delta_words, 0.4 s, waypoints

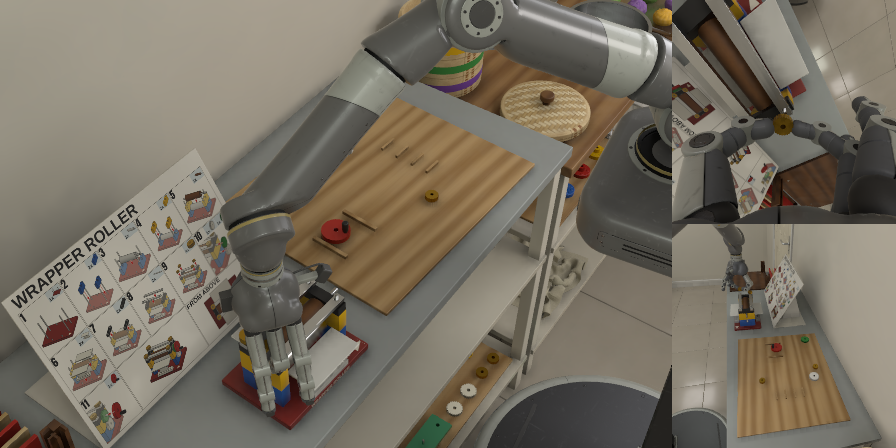R -121 1243 950, 0 100 0, 32 0 -95, 19, tips 0 -24 158, 30 97 175, 0 19 160, -30 97 175. Base. Camera 1397, -1 71 70, 100 2 0

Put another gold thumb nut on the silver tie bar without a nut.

R right 5 down 9 ccw 1 tipright 2 close 15t500504499i500501500m500494498r500500500 B500500500
